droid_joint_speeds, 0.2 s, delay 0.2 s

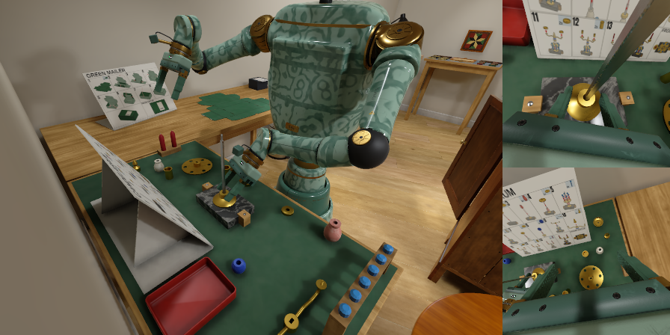R joints 48 55 -27 129 100 -126 -88, 472 -295 311, 51 1 -86, 0 -100 -1, 110. L joints 60 20 -100 102 29 -83 -67, 470 4 63, 69 -18 -70, -26 -97 0, 50. Torso joints 352. Base. Camera 830 487 546, -59 -60 -54, -73 69 3

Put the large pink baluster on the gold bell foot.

[0.00, -0.01, 0.00, -0.01, 0.00, 0.00, -0.01, 0.00, -0.01, 0.27, 0.08, 0.59, 0.22, -0.45, 0.09, 0.29, 0.000, 0.000, 0.000, 0.00]
